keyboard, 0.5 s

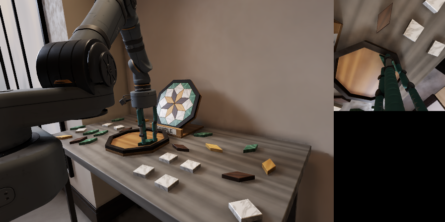R -96 265 725, 1 100 0, 51 0 -86, 41. Base. Camera 317, -1 21 98, 100 6 0

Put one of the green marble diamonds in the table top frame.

> f9 s1 x3
